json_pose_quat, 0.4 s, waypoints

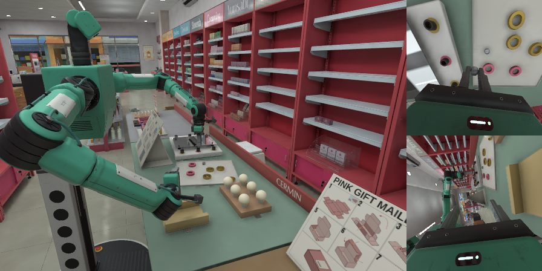R 413 -351 182, 22 96 -16, 0 -16 -99, 74. L 588 198 121, 0 1 -100, -30 -96 -1, 19. Base. Camera 371 -1176 618, 16 94 -30, 98 -18 -2
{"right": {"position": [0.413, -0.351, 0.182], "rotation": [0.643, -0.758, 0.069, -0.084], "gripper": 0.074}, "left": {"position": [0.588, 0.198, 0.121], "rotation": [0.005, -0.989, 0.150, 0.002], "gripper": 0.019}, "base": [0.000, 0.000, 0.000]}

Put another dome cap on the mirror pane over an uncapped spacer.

{"right": {"rotation": [0.642, -0.759, 0.068, -0.084]}, "left": {"position": [0.668, 0.319, 0.120], "rotation": [0.006, -0.989, 0.150, -0.001], "gripper": 0.000}}
